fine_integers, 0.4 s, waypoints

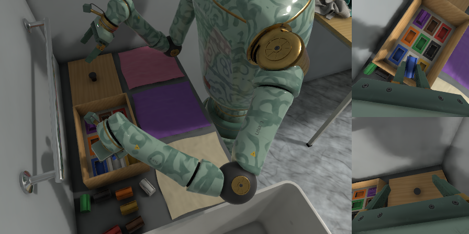R 553 -252 177, 76 -1 -65, 0 -100 1, 110. L 558 173 118, 17 -37 -91, -94 -34 -4, 25. Base. Camera 503 583 782, -21 -55 -81, -94 35 -1
55316,-25160,17724,28450,-3,13178,11000,55822,17346,11782,23539,-16753,5345,2512,0,0,0

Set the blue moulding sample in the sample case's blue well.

55328,-25150,17716,28453,1,13185,11000,58353,15539,7497,20052,-20297,5100,2179,2,1,0
